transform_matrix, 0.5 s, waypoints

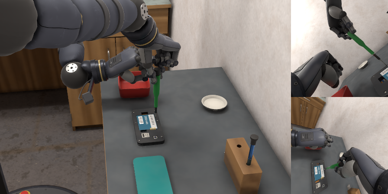R 480 -83 1023, 7 -3 -100, 50 87 1, 1, tips 18 37 124, 16 62 125, 7 45 63, -10 43 56, -22 42 51. L 474 34 961, 83 26 -49, -51 2 -86, 0, tips 21 -44 81, 17 -48 124, 6 -44 74, -10 -40 66, -23 -38 60. Base. Camera 509 -868 1489, -6 83 -56, 100 7 -1
right matrix: -0.863 0.501 0.069 0.480 0.499 0.866 -0.033 -0.083 -0.076 0.006 -0.997 1.023; gripper: 0.001; thumb: 0.018 0.037 0.124; index: 0.016 0.062 0.125; middle: 0.007 0.045 0.063; ring: -0.010 0.043 0.056; little: -0.022 0.042 0.051
left matrix: 0.211 -0.513 0.832 0.474 -0.966 0.020 0.257 0.034 -0.148 -0.858 -0.491 0.961; gripper: 0.000; thumb: 0.021 -0.044 0.081; index: 0.017 -0.048 0.124; middle: 0.006 -0.044 0.074; ring: -0.010 -0.040 0.066; little: -0.023 -0.038 0.060
base: 0.000 0.000 0.000

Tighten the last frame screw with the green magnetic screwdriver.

right matrix: -0.995 -0.063 0.078 0.483 -0.062 0.998 0.008 -0.084 -0.078 0.003 -0.997 1.023; gripper: 0.000; thumb: 0.020 0.056 0.117; index: 0.018 0.044 0.119; ring: -0.010 0.042 0.056; little: -0.021 0.041 0.051
left matrix: 0.210 -0.513 0.832 0.474 -0.966 0.020 0.256 0.034 -0.148 -0.858 -0.492 0.961; index: 0.017 -0.048 0.125; middle: 0.006 -0.044 0.075
